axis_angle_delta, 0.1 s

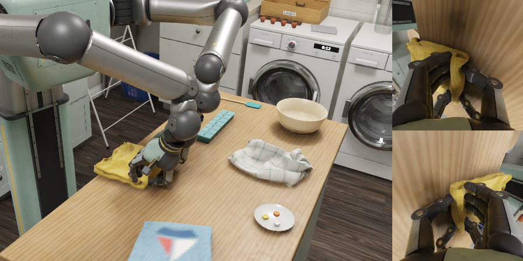R 448 -4 25, -47 -7 -88, -82 -33 46, 20, tips 0 -17 142, 23 21 145, 0 20 145, -23 21 145. L 408 96 23, -41 -25 -88, 84 28 -47, 17, tips 0 15 142, 23 -19 146, 0 -19 146, -23 -19 146. Base. Camera 1120 -639 708, -55 67 -50, 75 65 6

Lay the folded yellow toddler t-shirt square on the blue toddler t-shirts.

right position: -0.2 -0.1 -0.1; rotation: -0.02 0.78 0.62 0.1; gripper: 1.4; thumb: 0.0 0.3 0.0; index: 0.0 -0.3 0.0; middle: 0.0 -0.2 0.0; ring: 0.0 -0.2 0.0
left position: -0.2 0.0 -0.1; gripper: 1.1; thumb: 0.0 -0.4 0.0; index: 0.0 0.3 0.0; middle: 0.0 0.3 -0.1; ring: 0.0 0.3 0.0
base: 0.0 0.0 0.0
